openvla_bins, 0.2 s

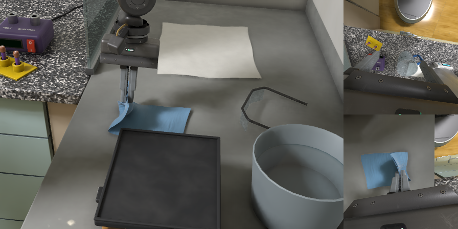R -91 -39 883, -11 89 44, -99 -10 -4, 3. L -559 -314 862, -5 80 59, -99 -13 10, 110. Camera 557, 5 -80 -59

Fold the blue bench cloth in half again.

129 128 128 128 127 129 0 128 128 128 128 128 128 255
